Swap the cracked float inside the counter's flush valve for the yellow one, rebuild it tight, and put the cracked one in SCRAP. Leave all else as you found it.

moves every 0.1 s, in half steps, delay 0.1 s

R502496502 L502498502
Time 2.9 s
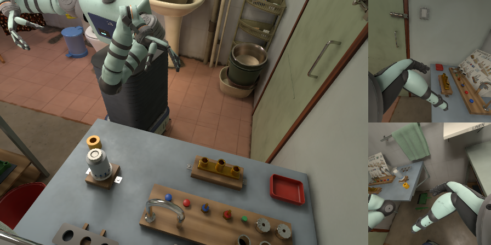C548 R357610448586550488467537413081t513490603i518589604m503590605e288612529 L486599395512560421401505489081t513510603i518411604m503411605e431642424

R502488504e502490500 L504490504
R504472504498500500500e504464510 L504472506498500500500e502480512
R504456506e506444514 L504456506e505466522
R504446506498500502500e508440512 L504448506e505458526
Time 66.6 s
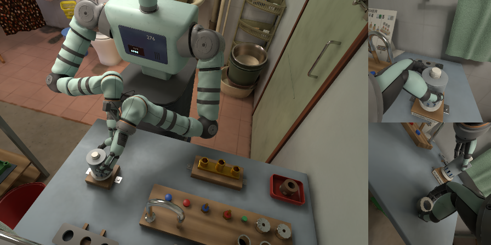C548 R443668379500600499499499400033t512515604i517561605m503560605e376646427 L442646335427563472465501594055t513495605i518427605m503427605e531653382

Lt500502500i500498500m500498500
Lt500505500i500495500m500495500
Lt500507500i500494500m500494500
Lt500505500i500495500
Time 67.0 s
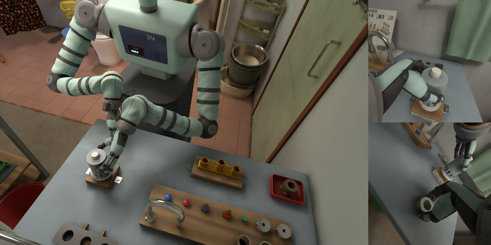C548 R443668379500600499499499400033t512515604i517561605m503560605e376646427 L442646335427563472465501594065t512499605i518422605m503422605e531653382

hold
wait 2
R500482502500492500500 L516484509i500499500m500499500
R500464502500484500500 L533470515t500501500i500498500m500498500
R502446502500476500500 L551456520
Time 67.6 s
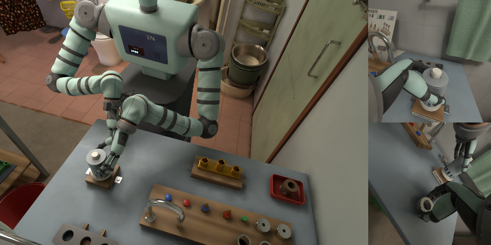C548 R443666379500600500504500400033t512515604i517561605m503560605e375644426 L444644336427563472465501594070t512502605i518419605m503419605e533653383

R502434502500470500500 L563444520500498500500t500502500e528502507
R502428502500468500500 L572440510500494502500m500499500e526500505
R500424502500466500500 L578442497498488502500e522500505
R500424502500466500500 L579450479498480502500e516498501
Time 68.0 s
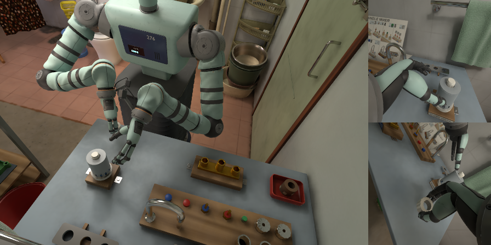C548 R443652379500600499526499404033t512515604i517561605m503560605e370635419 L459633339427562470462500593074t512504604i518418605m503418605e539654385

R500424502500466500500 L575454463498474502500e510496496
R500428496500464500500 L576456455498472504500e506494492
R500436492502464500500 L576458455498472504500e504492490
R499446482502466500500 L572462456498472504500e502492488
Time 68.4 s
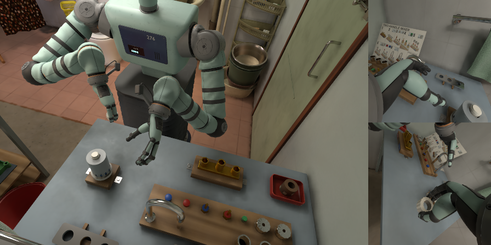C548 R443636378500600499552499414033t512515604i517561605m503560605e366624413 L476623330432559456446500584074t512504605i518418605m503418605e540653384

R497456472500466500500 L565464458498474502500e502490486
R497468462500466500500 L549470468498480502500
R498478452500466500500 L533478481498486502500
R498488444498466500500 L516488493
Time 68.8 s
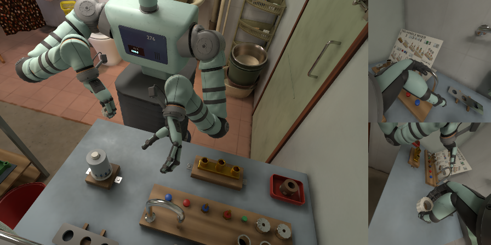C548 R443628370500600500573500431033t512515604i517561605m503560605e368621410 L489617322439558445433500574074t512504605i518418605m503417605e540651382

R496496436498466500500
R494500432498466500500
R494500432498466500500e541502473
R496500432498466500500e547496468
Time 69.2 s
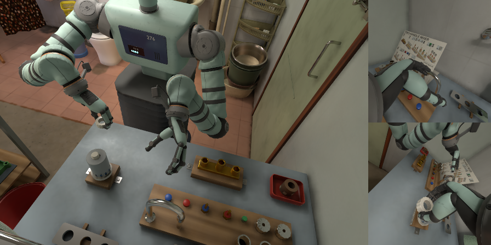C548 R442627355500600500588500453033t512515604i517561605m503560605e375621405 L490616321440557444432500573074t512504605i518418605m503417605e540651382

R496502432498466500500
R496500434498466502500
R496502440498470502500 L500496502
R497512460498480502500
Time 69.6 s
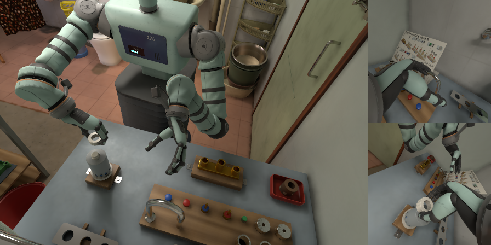C548 R441628340501600501597500478033t512515604i517561605m503560605e385616397 L490616321440557444432500573074t512504605i518418605m503417605e540651382

R499518480498484502500
R498512492498464500500
R498502500498440500500
R500498502498430502500
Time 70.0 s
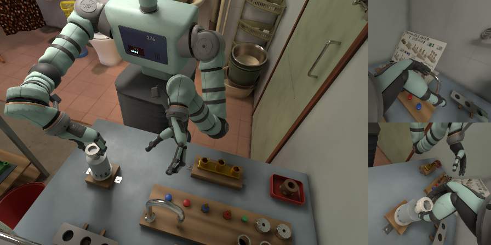C548 R441631335501600500600499502033t512515604i517561605m503560605e392612393 L490616321440557444432500573074t512504605i518418605m503417605e540651382

R500496502498432502500
R500494504500458500500
Rm501494498
hold
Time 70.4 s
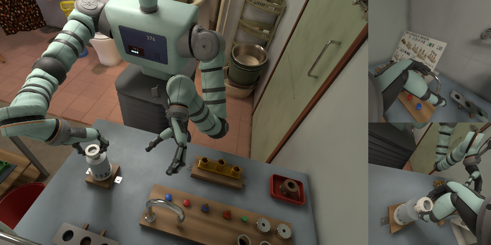C548 R441631335501600500591499541033t512515604i517561605m503560605e399604389 L491616321440557444432500573074t512504605i518418605m503417605e540651382

hold
hold
R500504504
R500512504t502513498i500490498
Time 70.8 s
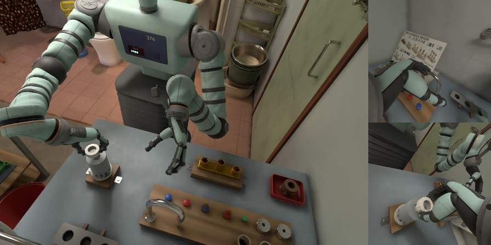C548 R441631335500600500591500541033t512515604i517561605m504560605e399605390 L490616321440557444432500573074t512504605i518418605m503417605e540651382

R500514504t502514498
R500512504
R498510502m500495498
R498508502498508500500
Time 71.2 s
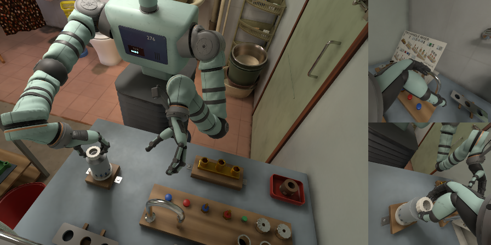C548 R441635335500600500591500540033t513515605i518561605m504560605e399607390 L490616321440557444432500573074t512504605i518418605m503417605e540651382

R498504504498546500500t501515497i499489498e469544519
R496500504500586500500t501517496i499488497m500494498
R496500502500602500500t502520496i499487497m500493498
R496500502500606500500t503520495i500486496e451554540
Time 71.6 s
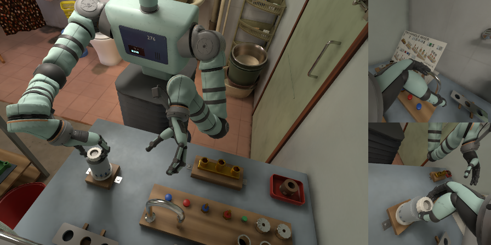C548 R441636335499600500600501498032t512516604i518561605m504560604e389618396 L490616321440557444432500573074t512504605i518418605m503417605e540651382

R496500504500608498500
R496500504500608498500e473532529
R498500504500606500500
R498500504498608500500e502508504
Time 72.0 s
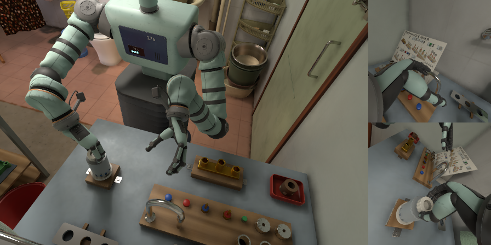C548 R441636335500600500567501426032t512516604i519561605m504560605e383624402 L490616321440557444432500573074t512504605i518418605m503417605e540651382

R498500504498608500500
R500500504500606500500
R500500504500608500500
R500500504500608500500e565488472
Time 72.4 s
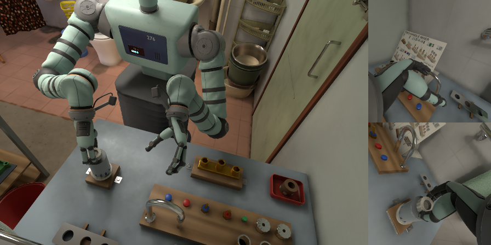C548 R441636335500600500491500400032t512516604i519561605m504560605e390623398 L490616321440557444432500573074t512504605i518418605m503417605e540651382

R502500504500606500500e549446462
R502500504500598502500t503514497i498488497m500494498e524388453
R500498504498564502500t502505500i499496500m500498500
R498498504500528500500t501499500i501500500m501500500e504452486
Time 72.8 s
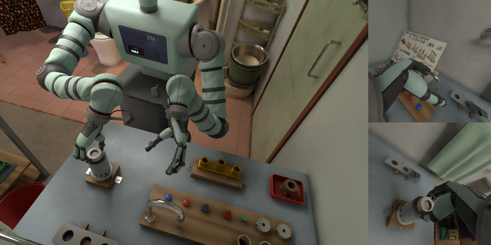C548 R441636335500600500426500432033t512516604i518561605m503561604e397606390 L490616321440557444432500573074t512504605i518418605m503417605e540651382

Rt500499500i501501500m500501500
R498498504500490500500t500498500i500502500m500502500e490498502
R500496504500452500500t501498500i500502500m500502500e466522513
R500496504500414500500t501495500i500505500m500506500
